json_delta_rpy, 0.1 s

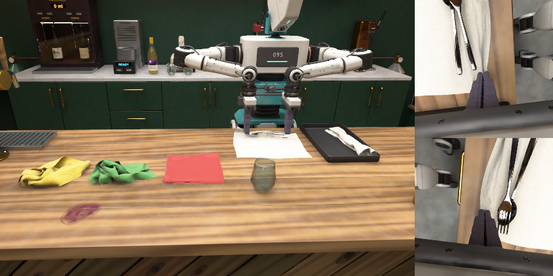R 367 -172 933, 0 0 -100, 100 0 0, 2. L 384 13 933, 1 0 -100, -100 1 -1, 2. Base. Camera 1650 -411 1463, -91 4 -40, 4 100 1

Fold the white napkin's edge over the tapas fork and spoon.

{"right": {"position": {"x": -1.4, "y": -0.5, "z": 1.0}, "grip": 0.00}, "left": {"position": {"x": -0.3, "y": 0.9, "z": 2.0}, "grip": 0.01}}
